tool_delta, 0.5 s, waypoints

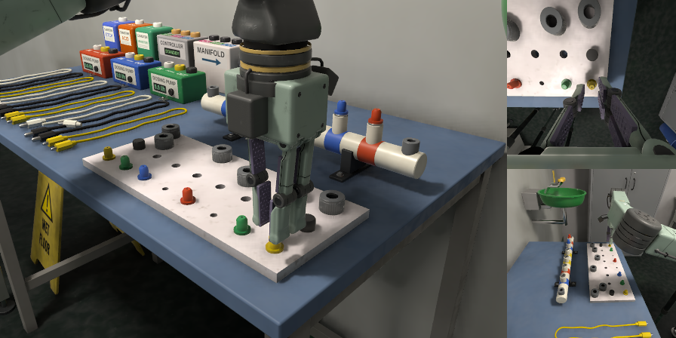R 18 244 404, 0 100 0, 71 0 -70, 23. Base. Camera 1099, -1 43 90, 100 2 0

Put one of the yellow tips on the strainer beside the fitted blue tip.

R499501520500500500500 B500500500
